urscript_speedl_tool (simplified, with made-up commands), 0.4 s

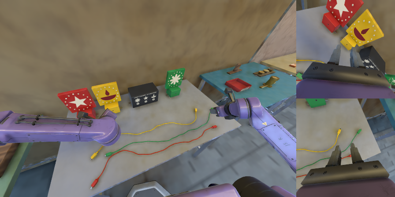R 396 454 368, 9 80 60, 96 -22 15, 32. L -228 420 308, -44 55 71, 58 -43 69, 32. Base. Head -9 44. Camera 1412, 0 70 72, 100 0 0

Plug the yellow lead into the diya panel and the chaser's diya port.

right: speedl(in_tool([0.008, -0.014, 0.044, -0.08, 0.03, 0.20]), a=5)
right: rq_move(169)
left: speedl(in_tool([-0.038, -0.091, 0.018, 0.55, 0.09, -0.38]), a=5)
left: rq_move(168)
set_base([0.000, 0.000, 0.000])
set_head([0.00, 0.00])
